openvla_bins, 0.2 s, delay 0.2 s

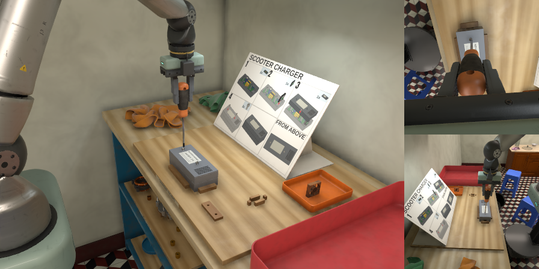R -54 -104 990, 0 89 45, 89 -20 40, 32. Camera 1391, 1 -89 -45

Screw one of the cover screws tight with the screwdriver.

128 128 129 128 54 90 51
